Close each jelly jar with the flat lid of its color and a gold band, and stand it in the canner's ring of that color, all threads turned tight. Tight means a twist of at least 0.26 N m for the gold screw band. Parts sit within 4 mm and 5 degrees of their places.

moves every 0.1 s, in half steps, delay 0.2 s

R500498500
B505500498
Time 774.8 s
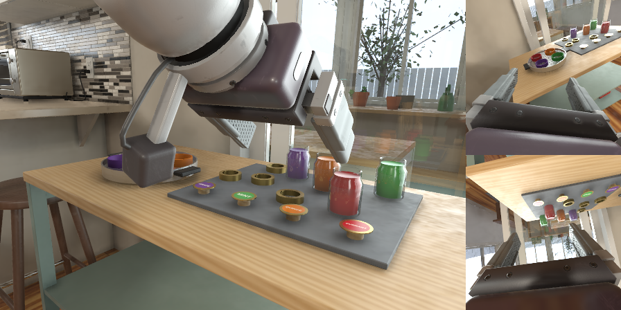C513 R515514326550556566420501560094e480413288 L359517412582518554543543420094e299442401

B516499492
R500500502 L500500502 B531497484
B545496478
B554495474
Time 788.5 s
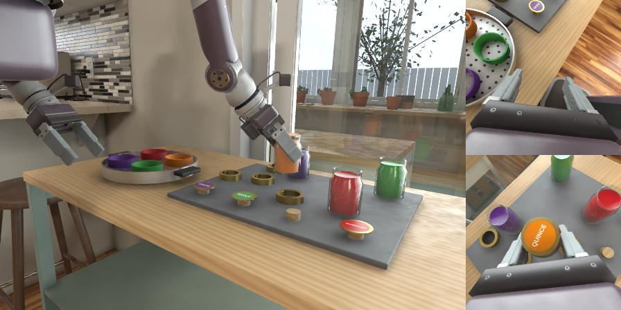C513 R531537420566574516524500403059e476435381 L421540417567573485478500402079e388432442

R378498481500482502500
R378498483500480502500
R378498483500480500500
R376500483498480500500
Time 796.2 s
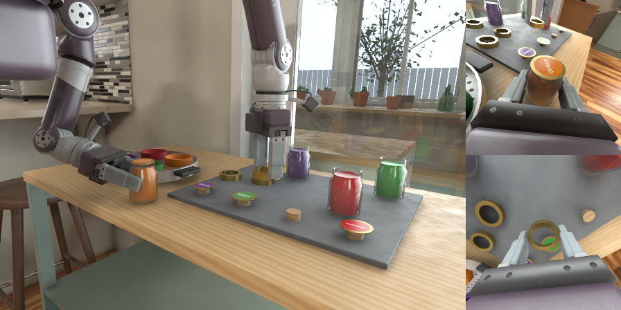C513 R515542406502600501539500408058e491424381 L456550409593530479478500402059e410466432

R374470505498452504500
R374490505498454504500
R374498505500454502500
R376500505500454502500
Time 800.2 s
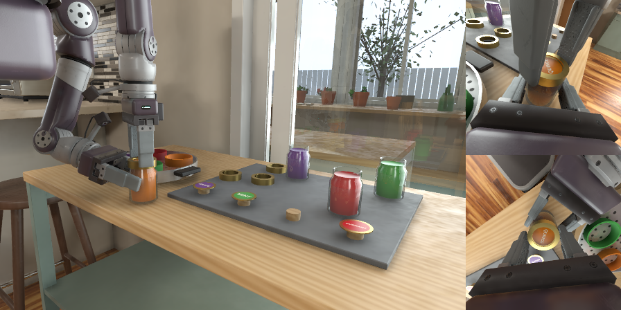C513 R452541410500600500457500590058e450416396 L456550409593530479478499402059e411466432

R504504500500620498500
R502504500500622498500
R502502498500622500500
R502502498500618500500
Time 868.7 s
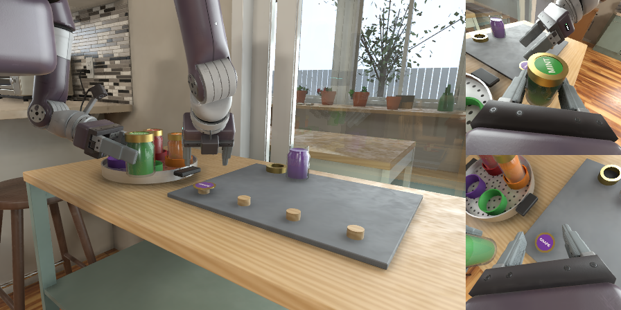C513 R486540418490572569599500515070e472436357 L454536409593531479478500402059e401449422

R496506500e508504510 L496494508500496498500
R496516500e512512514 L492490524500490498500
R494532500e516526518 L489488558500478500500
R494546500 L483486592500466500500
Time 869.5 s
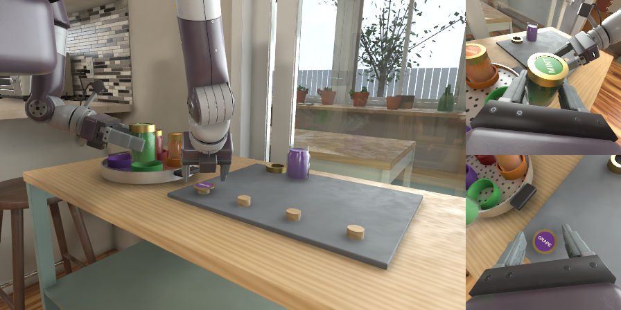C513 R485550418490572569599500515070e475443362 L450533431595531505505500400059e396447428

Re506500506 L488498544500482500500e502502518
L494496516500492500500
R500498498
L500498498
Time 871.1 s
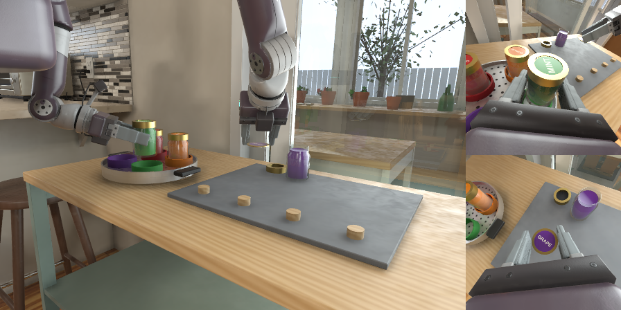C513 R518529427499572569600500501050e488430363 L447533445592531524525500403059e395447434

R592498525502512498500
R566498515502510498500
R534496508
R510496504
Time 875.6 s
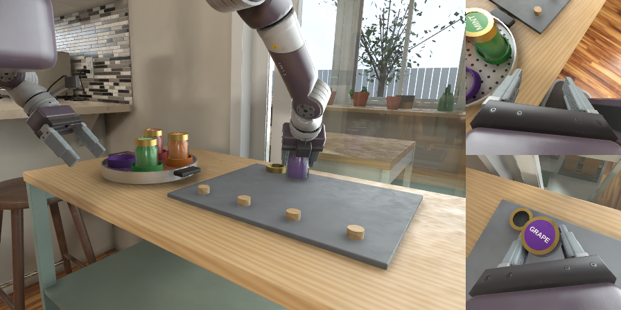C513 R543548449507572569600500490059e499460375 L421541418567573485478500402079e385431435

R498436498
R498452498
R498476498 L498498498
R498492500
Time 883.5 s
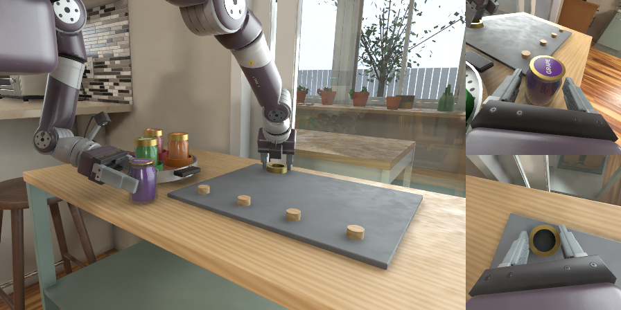C513 R532555466513577563598500480057e490468387 L455550409593531479477500403079e406464427

L498500498500500500460
L500500498500500500490
L500500498500500500490
L500500498500500500490
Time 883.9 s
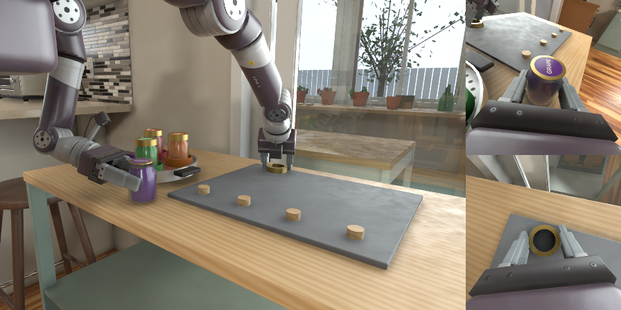C513 R532555466513577563598500480057e490469387 L455550409593531479478500402059e406464427

R496496496
R490490494500498500500
R482476486500496500500
R456450468500490500500
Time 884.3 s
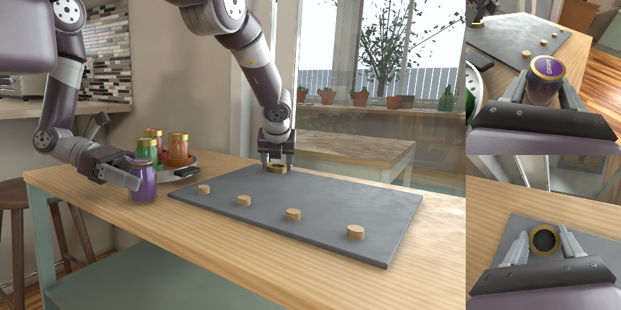C513 R532555466513577563598500480057e490467387 L455550409593531479478500402059e406464427

R430422451500484500500
R407404437498478500500
R395400429498474502500
R389418427498472502500
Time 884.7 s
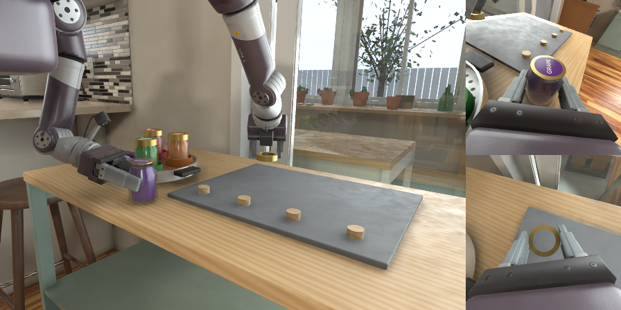C513 R522543460509576564599499488057e488452385 L455550409593531479478500402059e406464427

R389444427498472502500
R389472427498470504500
R389490427498470504500
R389498427500472502500
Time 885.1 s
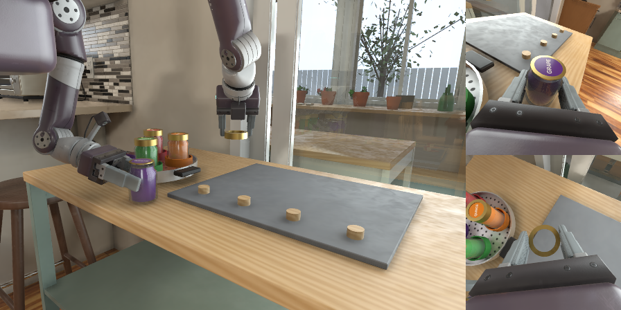C513 R499528445497576564600498507057e478429376 L455550409593531479478500402059e406464427

R389498425500472502500
R389500425500472502500
R391500427500472502500
R395506429498474502500
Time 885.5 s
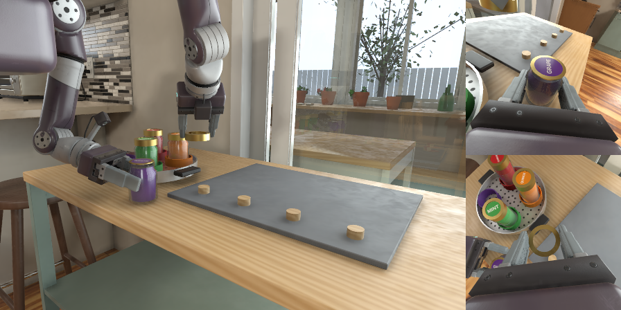C513 R474527427483577562596499528057e467421366 L455550409593531479478500402059e406464427

R401512431498474502500
R424520447500480502500
R452528466500488502500
R476520484500494502500
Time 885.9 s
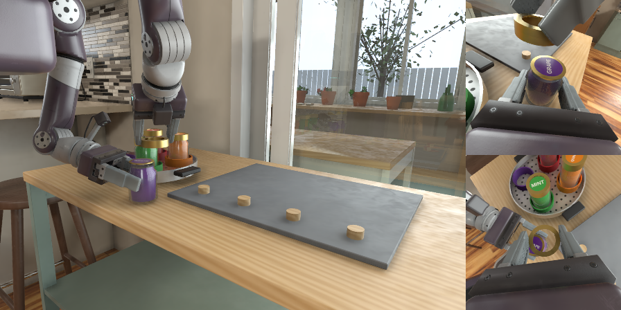C513 R455529415473577558590499543057e461420361 L455550409593531479478500402059e406464427

R490508492
hold
hold
hold
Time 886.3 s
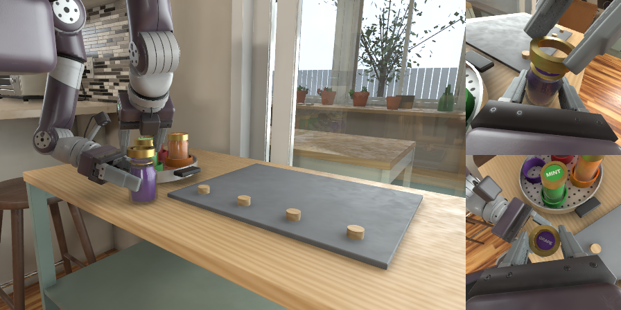C513 R451533412470577557589500546057e459423361 L455550409593531479478500402059e406464427

hold
hold
R500500500
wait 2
R500498498
hold
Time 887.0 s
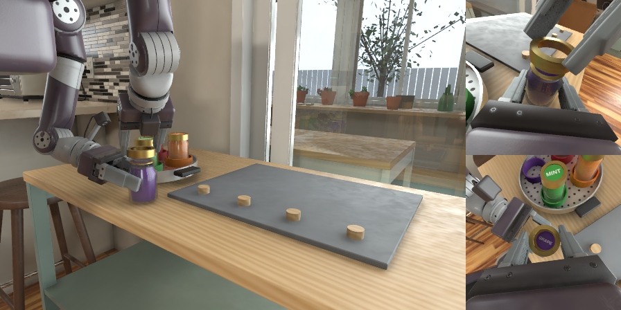C513 R451533412470577557589500546057e459423361 L455550409593531479478500402059e406464427

hold
R498502500
R498508500
R498516498e506512514
R498522498e510516520
R498520500e508516518
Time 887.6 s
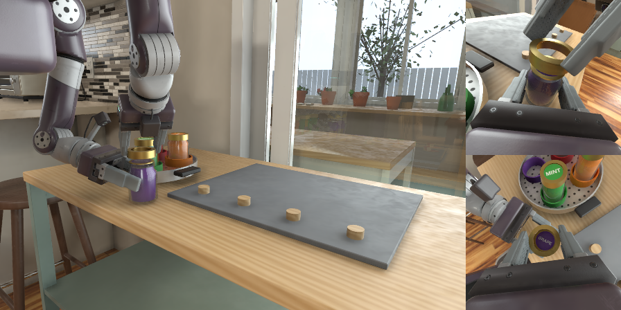C513 R451534413470577557589500546057e459424361 L455550409593531479478500402059e406464427

R498514500e506514514
R498508498e502508508
Re500502502
hold
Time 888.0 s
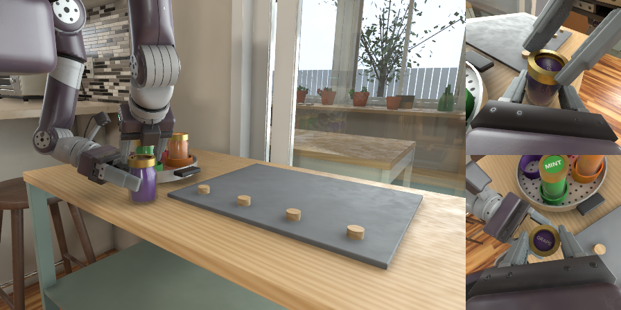C513 R451538413470576557589500546057e461427365 L455550409593531479478500403059e406464427

hold
R498502498498500500511
hold
hold
hold
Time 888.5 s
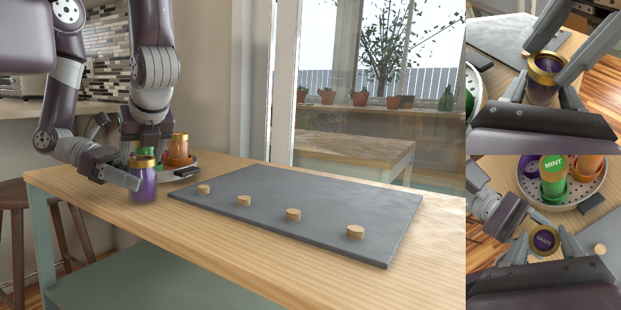C513 R451538413470577557589500546066e461427366 L455550409593531479478500402059e406465427

R500492500
R500482500
R498474498
R498474498
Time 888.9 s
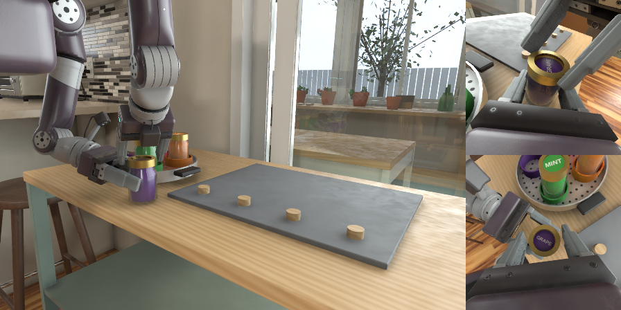C513 R451538413470577557589500546068e461427366 L455550409593531479478500402059e406464427

R498480498494498500500
R498490498484496500500
R498500496472494498500
R500504494462494494500
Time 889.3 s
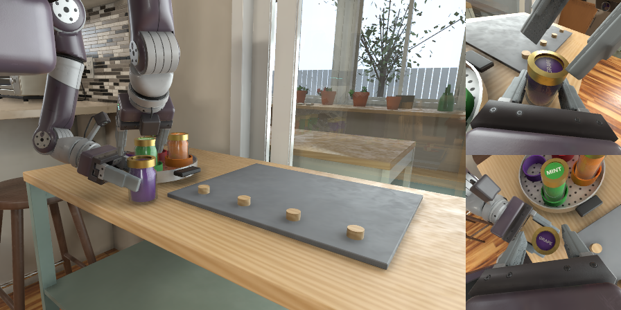C513 R451533413470579554588502547068e460422365 L455550409593531479478500402059e406464427

R500502492456496490500
R502500492456496484500
R504500494462498478500
R506500496470500476500
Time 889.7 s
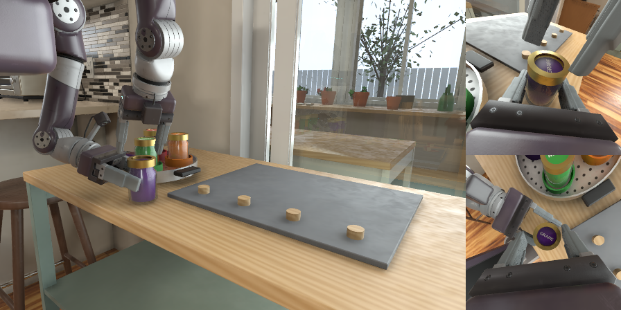C513 R451534411472592528587511548068e460416374 L455550409593531479478500402059e406464427

R504498498476500478500
R504498500484498480500
R504498502490496482500
R500496502494496486500
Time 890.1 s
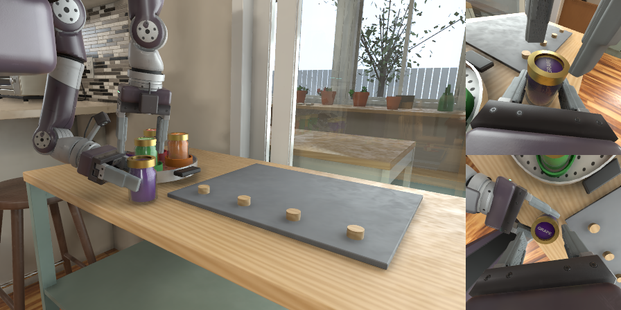C513 R452535410488599507588508547068e456411389 L455550409593531479478500402059e406464427

R500498502494494488500
R502498502496474490500
R502498502500446492500
R500498500500420496500
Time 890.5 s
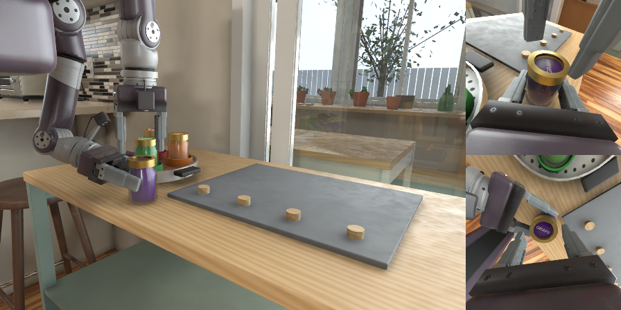C513 R452535410498600500586502551068e451410394 L455550409593531479478500402059e406464427

R500498500500402500500
R500498500500394500500
R500498500500392500500
R500498498500394500500
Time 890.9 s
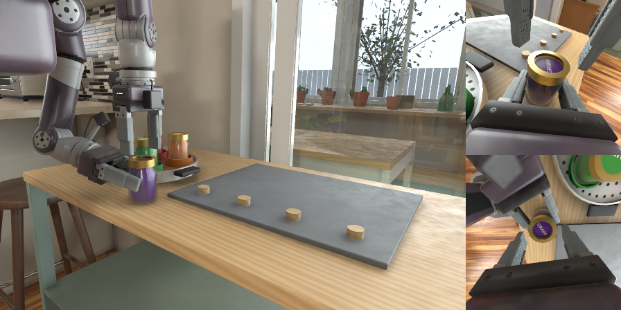C513 R452535410500600500530500595068e450410394 L455550409593531479478500402059e406464427

R500498498500394502500
R500498498500392502500
R500498500500392500500
R500498500500392500500
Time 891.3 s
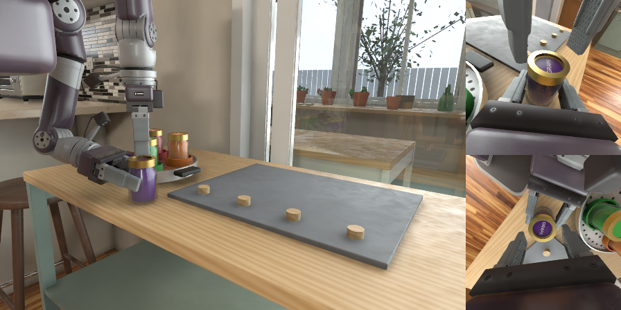C513 R452535410500600500462500593068e450410394 L455550409593531479478500402059e406464427

R500500498500392500500
R500500498500392500500
R500498498500390500500
R498498500500392500500
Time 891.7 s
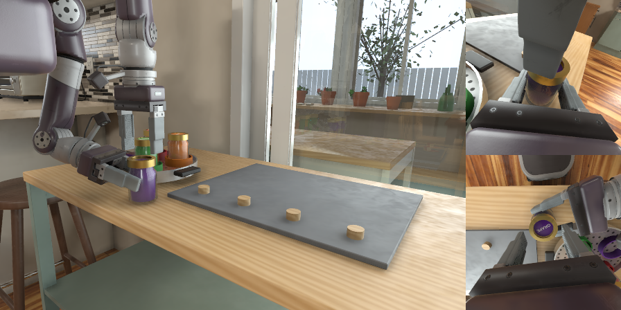C513 R452535410500600500407500537068e450410394 L455550409593531479478500403059e406464427

R498498500500392500500
R500498498500392500500
R500498498500392500500
R500500498500392500500
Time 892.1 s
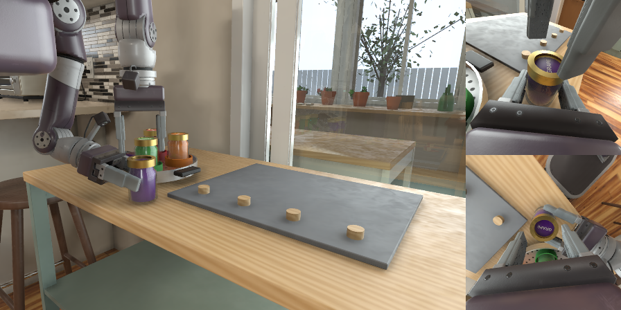C513 R452535410500600500409500459068e450410394 L455550409593531479478500402059e406464427

R500500498498390500500
R500498498500392500500
R498498500500392500500
R498498498500392500500
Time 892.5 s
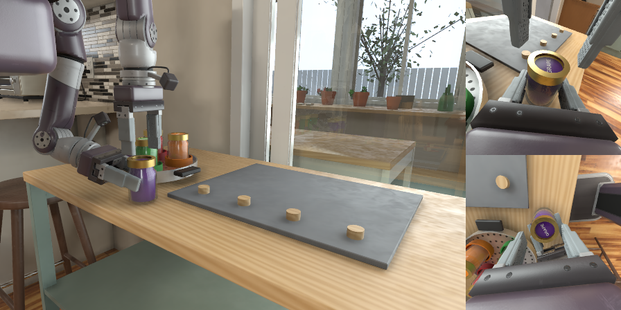C513 R452535410500600500466500406068e450410394 L455550409593531479478500402059e406464427

R500498498500392500500
R500498498500392502500
R500500500500394502500
R500500500500402500500
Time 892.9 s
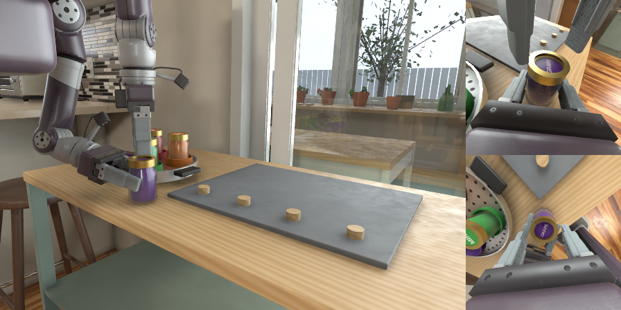C513 R452534410500600500545500410068e450410393 L455550409593531479478500402059e406464427

R500498498500414500500
R498498498500440500500
R498498498500470500500
R500498498500488500500
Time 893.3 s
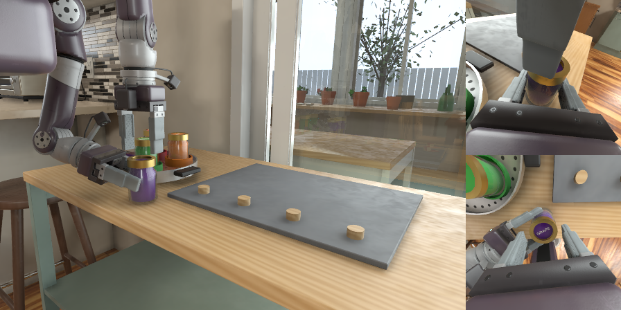C513 R452535410500600500591500458068e450410393 L455550409593531479478500402059e406464427

hold
hold
hold
hold
R498508498
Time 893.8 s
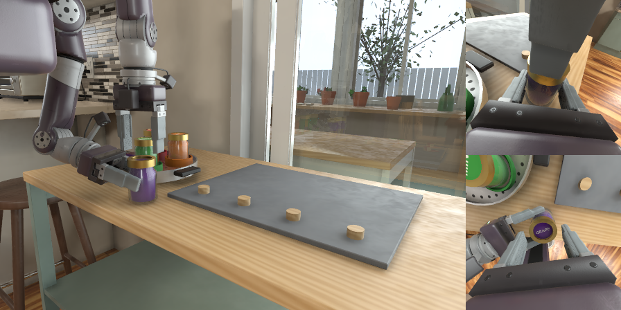C513 R452535410500600500594500467068e450410393 L455550409593531479478500402059e406464427

R498516498
R498524496
R498528496
R498518498
R500506498
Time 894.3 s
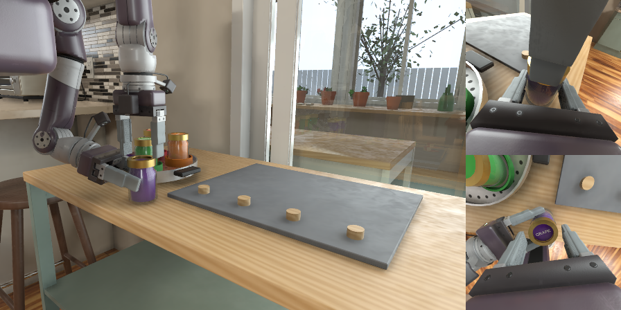C513 R452538410500600500594500466068e450413395 L455550409593531479478500402059e406464427

hold
hold
R498498500500500500460
R498498500500500500460
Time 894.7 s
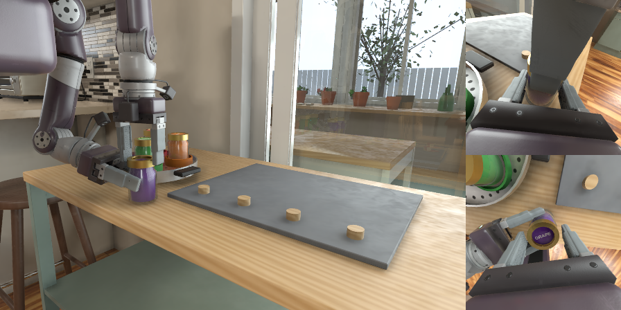C513 R452541410500600500594500466068e450415396 L455550409593531479478500402059e406464427

R500500498500500500460
R500500498502500500490
R500500498502500500490
R500500498500500500490
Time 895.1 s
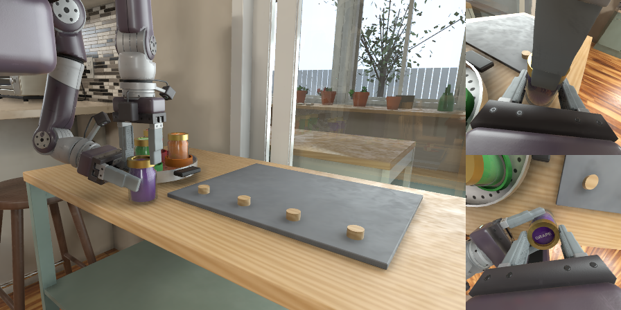C513 R452540410500600500594500466058e450415396 L455550409593531479478500402059e406465427

hold
hold
R500504498
R500508498500506500500
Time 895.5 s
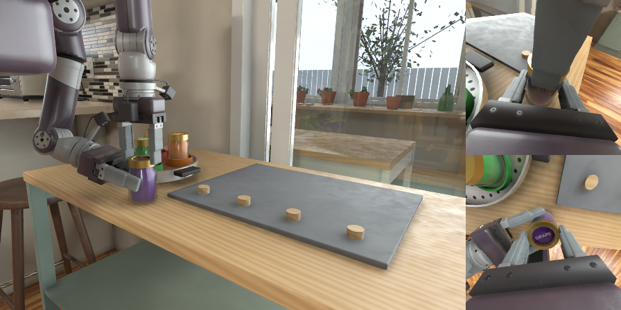C513 R452540410500600500594500466058e450415396 L455550409593531479478500402059e406465427

R500510498500530500500
R500510498500558500500
R500510498500588500500
R500510498500610500500
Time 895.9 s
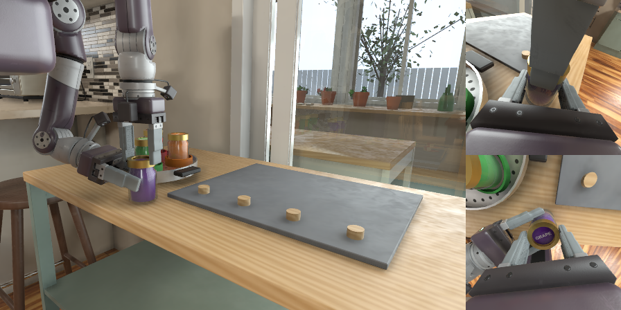C513 R452540410500600500591500458058e450415396 L455550409593531479478500402059e406465427

R500510498500620500500
R500510498500620498500
R500510498500620498500
R500510498500622498500
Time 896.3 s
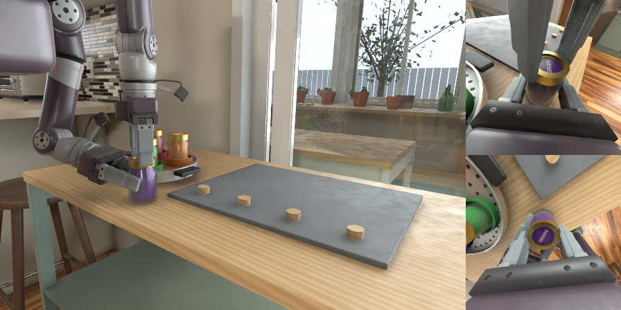C513 R452541410500600500538500408058e450415396 L455550409593530479478500402059e406465427

R500508498500622498500
R500508500500622498500
R500508500500622498500
R500508500500620498500
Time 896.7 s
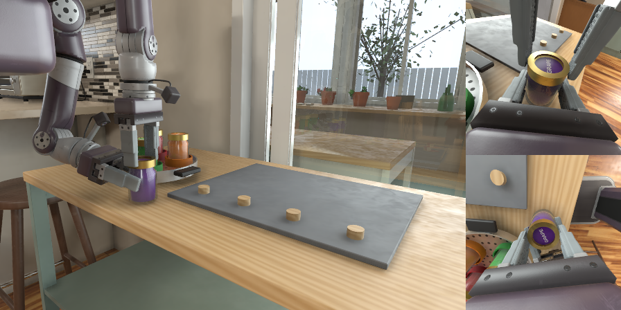C513 R452541410500600500453500412058e450415396 L455550409593530479478500402059e406465427

R500508500500620498500
R500508500500620498500
R500508500500622498500
R500506500500622498500
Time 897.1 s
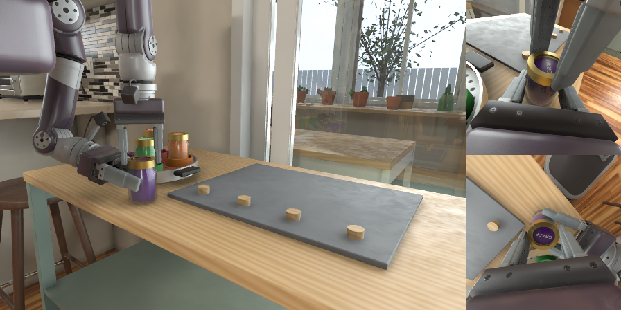C513 R452541410500600500402500481058e450415397 L455550409593530479478500402059e406465427

R500506500500622498500
R502506500500620498500
R502506500500620498500
R502506498500622498500
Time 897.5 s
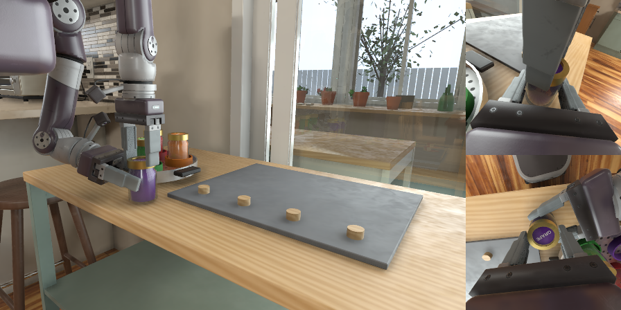C513 R452541410499600500423499564058e450416397 L455550409593530479478500402059e406465427

R502506498500622496500
R502506498498622498500
R502506498498622498500
R502506498498622498500
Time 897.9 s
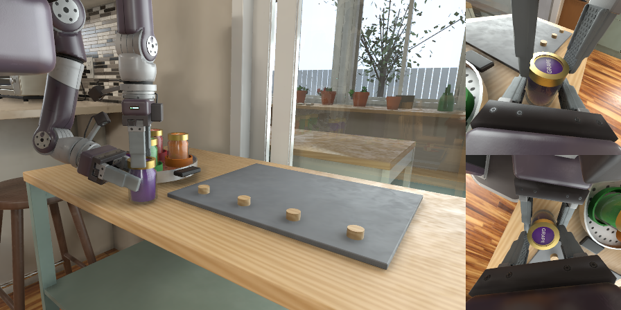C513 R452541410499600501512500599058e451416397 L455550409593531479478500402059e406465427

R500504496498622498500
R500504496498618498500
R500504496498602498500
R500504498496578498500
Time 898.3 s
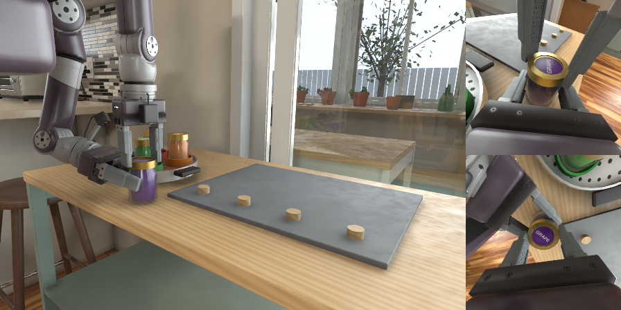C513 R452541410499600501578500563058e451416397 L455550409593531479478500402059e406464427

R500504498496544500500
R500504498496516500500
R500504498498504500500
hold
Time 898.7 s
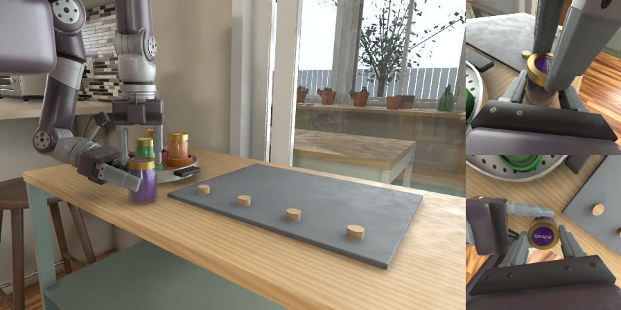C513 R452541410500600501599500511058e450416397 L455550409593531479478500402059e406465427

hold
R500504498500500500510
hold
R500502498
